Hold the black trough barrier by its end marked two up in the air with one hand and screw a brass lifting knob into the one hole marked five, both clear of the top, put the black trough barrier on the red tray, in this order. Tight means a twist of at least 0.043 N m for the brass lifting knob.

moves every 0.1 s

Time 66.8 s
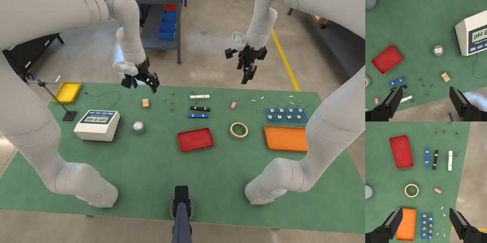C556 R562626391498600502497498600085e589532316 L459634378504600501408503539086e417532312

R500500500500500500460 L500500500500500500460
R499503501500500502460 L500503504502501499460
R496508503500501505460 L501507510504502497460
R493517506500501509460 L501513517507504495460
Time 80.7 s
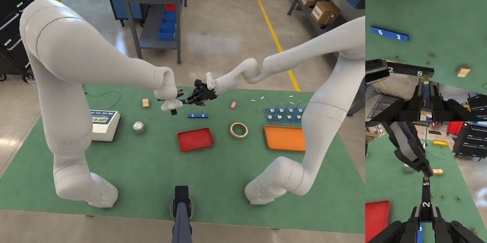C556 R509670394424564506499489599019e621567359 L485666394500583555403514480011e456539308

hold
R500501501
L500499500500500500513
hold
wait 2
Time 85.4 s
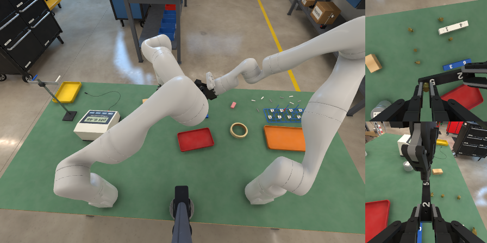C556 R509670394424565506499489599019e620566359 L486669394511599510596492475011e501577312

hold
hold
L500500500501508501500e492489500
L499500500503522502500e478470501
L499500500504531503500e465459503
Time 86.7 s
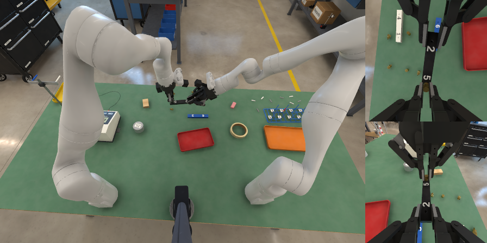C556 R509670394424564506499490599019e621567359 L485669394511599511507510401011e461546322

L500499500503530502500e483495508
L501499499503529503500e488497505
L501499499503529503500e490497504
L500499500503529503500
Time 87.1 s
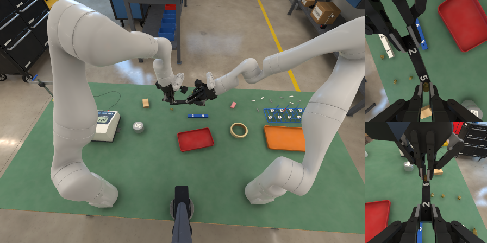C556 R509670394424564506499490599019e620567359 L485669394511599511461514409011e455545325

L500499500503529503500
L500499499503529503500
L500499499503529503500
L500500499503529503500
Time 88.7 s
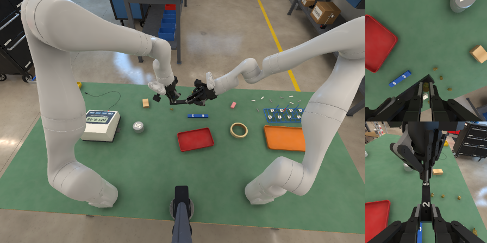C556 R509670394424564506499490599019e620567359 L486669394512599511423502564011e439544334

L499500500503529504500
L499500500503529503500
L499500500503529503500
L499500499503530504500
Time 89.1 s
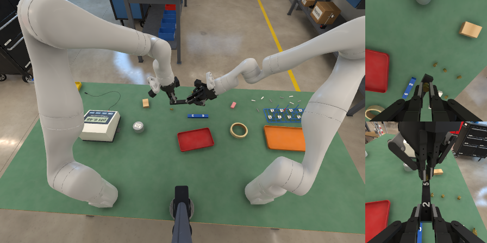C556 R509670394424564506499489599019e620567359 L486669394512599511460494591011e435544336

L499500500503530504500
L499500500503530503500
L499500500503531503500
L499500500503531504500
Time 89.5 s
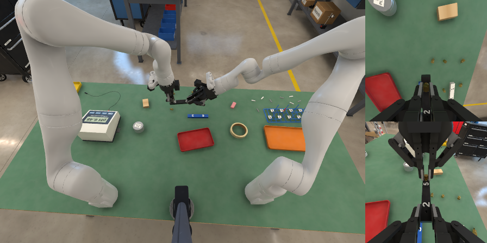C556 R509670394424564506499489599019e620567359 L486669394512599511501489599011e431545339

L499500500503530504500
L499500500503530503500
L499500500503530503500
L499500500503530504500
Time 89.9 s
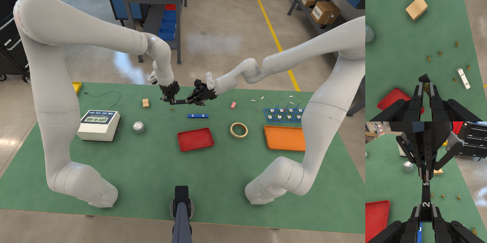C556 R509670394424564506499490599019e620567359 L486669394512599511547485587011e426547342

L499500500503530504500
L499500500503530503500
L499500500503530503500
L500500500503530504500
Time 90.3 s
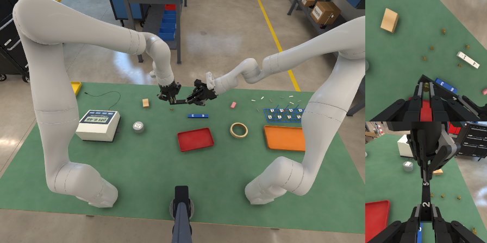C556 R509670394424564506499490599019e620567359 L486669394512599511586484549011e422549346

L500500500503530504500
L500499500504529503500
L500500500503529503500e488508510
L500500500503530504500e481516519
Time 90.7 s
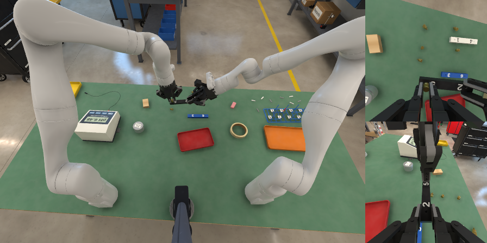C556 R509670394424564506499489599019e620567359 L486669394512599511599488505011e418552350

L499500499504533504500e473524527
L500500500504531503510e473528528
L500500501502518502500e484519518
hold
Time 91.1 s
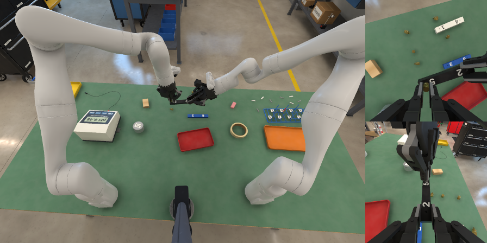C556 R509670395424565506499489599019e620566359 L485669394511599511593493464015e408561359

hold
L501501499499496499500e503497497
L501500499497481498500e515483485
L500500499496466497500e527472473
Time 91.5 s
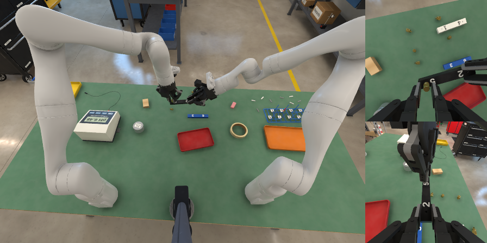C556 R509670394424565506499489599019e620566359 L485669394511599510595492470021e411558357

L500499501496463496500e529473471
L499499501496466496500e526479475
L500498501496469496500e524484478
L501498500496470496500e518489483
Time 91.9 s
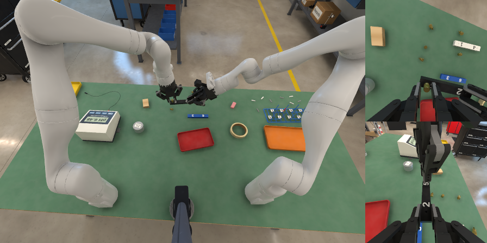C556 R509670394424565506499489599019e620566359 L485669394511599510594486530021e423549346

L500499500497470496500
L500500500497470497500
L500500500496469497500
L500500500496469497500
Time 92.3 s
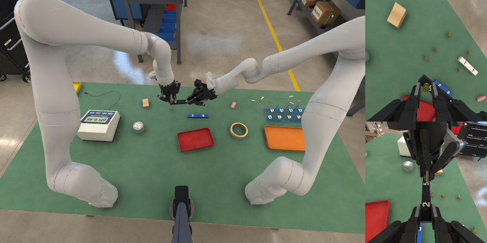C556 R509670394424565506499489599019e620566359 L486669394512599510569485571021e428547342

L500500500496470497500
L501500499496470496500
L499500500497470497500
L500500500497470497500
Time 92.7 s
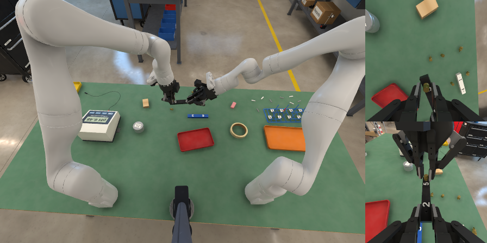C556 R509670394424565506499489599019e620566359 L486669394512599510528487595021e432545339

L500500500496470497500
L499500500496470497500
L501500500497470497500
L500500500497470497500
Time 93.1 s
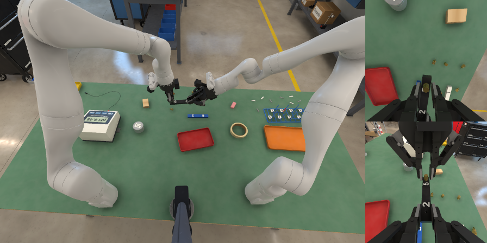C556 R509670394424565506499489599019e620566359 L486669394512599510481492598021e436544336

L500500499496471497500
L500500500496471497500
L500500500497471497500
L500500500497470497500
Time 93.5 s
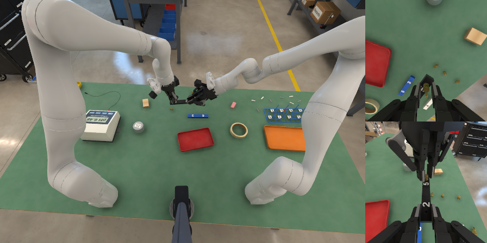C556 R509670394424565506499489599019e620566359 L486669394512599510439500579021e439544334

L500500500497470497500
L500500500496471497500
L500500500496471497500
L500500501497471497500
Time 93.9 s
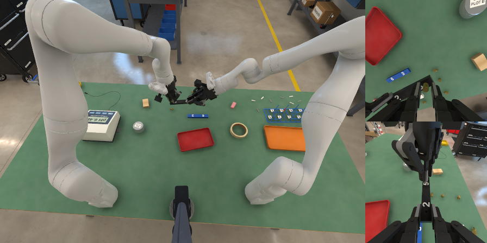C556 R509670394424565506499489599019e620566359 L485669394512599510410507543021e443544331

L500500500497470497500
L500500500496470497500
L500500500496471497500
L500500500497471497500
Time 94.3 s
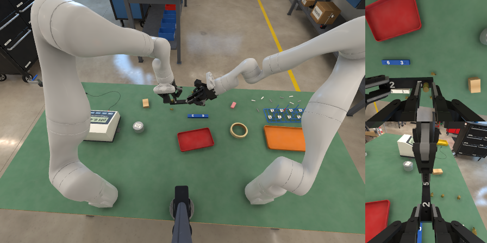C556 R509670394424565506499489599019e620566359 L485669394513599510401513498021e447544329

L500500500497470497500
L500500500496471497500
L500500500496471497500
L500501500496470497500
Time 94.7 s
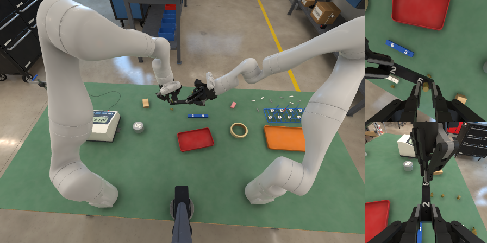C556 R509670394424565506499489599019e620566359 L485669394513599511413516453021e451544327

L500500500496471497500
L500501500496471497500
L501500500497471497500
L500500500496470497500
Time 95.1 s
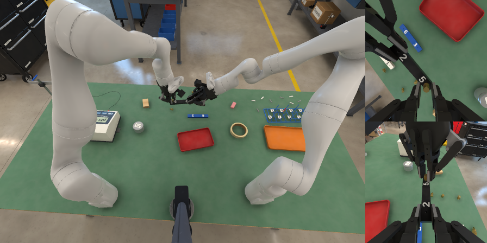C556 R509670394424565506499489599019e620566359 L486669394513599511440516422021e455545325

L499499500496470497500e513503494
L499500500496471497500
L501501500496472497500
L500501500496472497500
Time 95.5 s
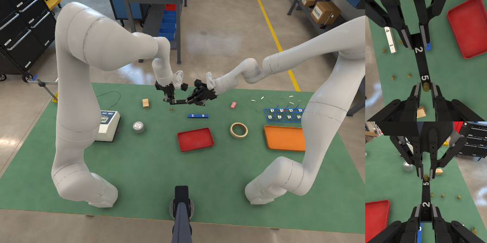C556 R509670394424565506499489599019e620566359 L485669394513599511482513402021e460546323

L501500499496471497500
L499500500496467497500e524509490
L499501501496464497500e536515486
L500501500495463496500e539520486
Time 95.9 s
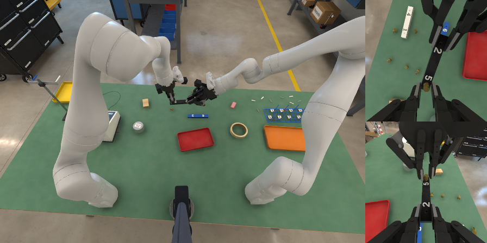C556 R509670394424565506499489599019e620566359 L485669394512599511538506408021e470550319

L500500500495463496500e541524487
L501500500495463496500e541529488
L501501500495464496500e539532491
L500501501496466496500e537534494
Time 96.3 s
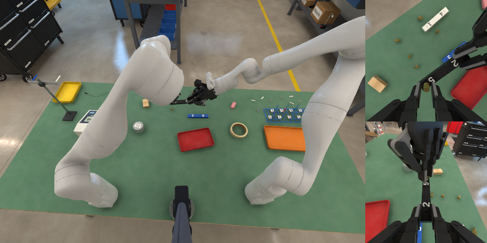C556 R509670394424565506499489599019e620567359 L485669394512599511582496444021e488562313

L500501500496468496500e534536496
L500501500497477497500e523528499
L500501500498491499500e509513502
hold
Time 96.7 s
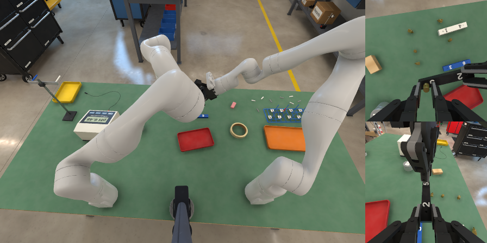C556 R509670394424565506499489599019e620566359 L486669394512599511596491474021e498573312

L499501501500500500500
hold
L500500500500500500479
hold
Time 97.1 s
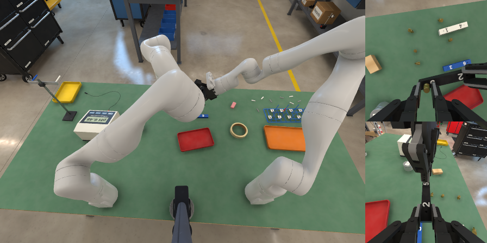C556 R509670394424565506499489599019e620566359 L485669394512599511596491475020e498573312

hold
hold
hold
L499500500501510501500e489487501
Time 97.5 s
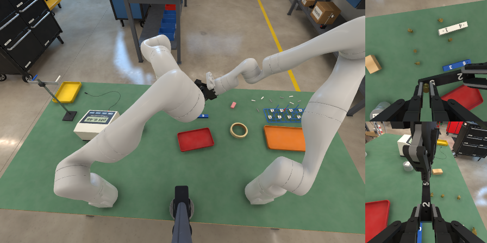C556 R509670394424564506499489599019e620567359 L486669394512599511596491475011e498573312

L499500500503524503500e473469503
L499500500504533504500e462460506
L499500500504536504500e457461509
L499500500505536504500e455466512
